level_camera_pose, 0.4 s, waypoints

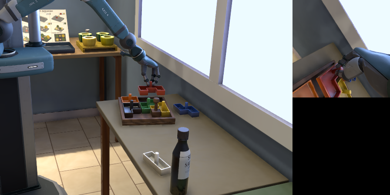R 40 538 1632, 8 98 -15, 88 0 48, 5, tips 15 36 123, 24 55 125, 6 57 125. Base. Camera 647, 1 35 94, 100 -4 0
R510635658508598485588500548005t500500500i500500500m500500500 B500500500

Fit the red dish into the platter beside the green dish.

R510639658509598484587500549000t500509497i499495498m500495498
